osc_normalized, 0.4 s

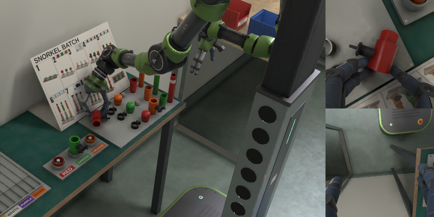R 334 -260 887, 0 0 -100, 0 100 0, 126, tips 0 -75 146, 12 74 147, -12 74 147. L 523 223 789, -24 24 -94, 53 84 8, 32, tips 0 25 146, 12 -26 147, -12 -22 147. Base. Camera -468 1309 1984, 42 -67 -62, -80 -60 10

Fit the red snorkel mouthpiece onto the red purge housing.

[0.000, 0.000, 0.000, 0.000, 0.000, 0.000, -1.00, 0.000, 0.000, 0.000, 0.000, 0.000, 0.000, 0.000, 0.000, 0.000, -0.001, 0.002, 0.085, 0.000, 0.000, 0.000, 0.88, 0.000, -0.075, -0.031, 0.000, 0.068, -0.026, 0.000, 0.061, -0.023, 0.000, 0.000, 0.000]
